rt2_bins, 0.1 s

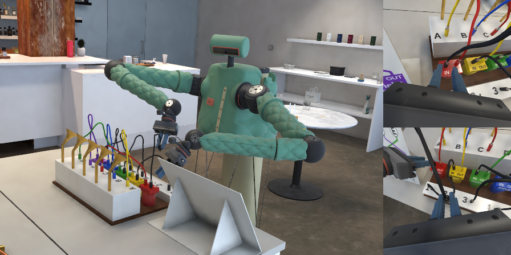R 698 189 216, 57 33 -75, 50 -86 0, 13. L 820 342 155, 69 -25 -68, -34 -94 0, 23. Base. Camera 1855 1625 780, -66 -71 -25, -74 67 6

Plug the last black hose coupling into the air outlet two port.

0 122 128 121 128 128 127 255 117 133 135 128 128 128 201 128 128 128
